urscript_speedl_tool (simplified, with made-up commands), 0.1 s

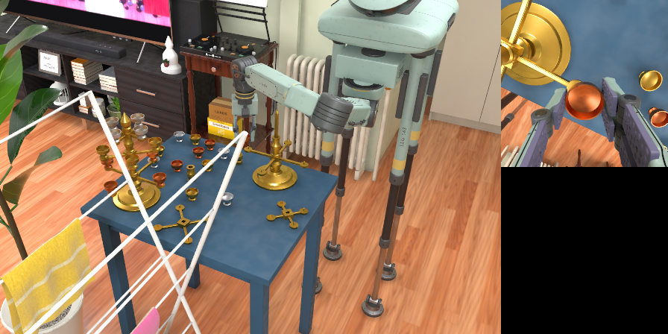R -20 898 1526, -1 100 0, -100 -1 -4, 38. Base. Camera 1044, 0 56 83, 100 0 0

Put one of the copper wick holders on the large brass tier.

speedl(in_tool([-0.018, -0.028, 0.005, 0.00, 0.00, 0.00]), a=5)
rq_move(193)
set_base([0.000, 0.000, 0.00])
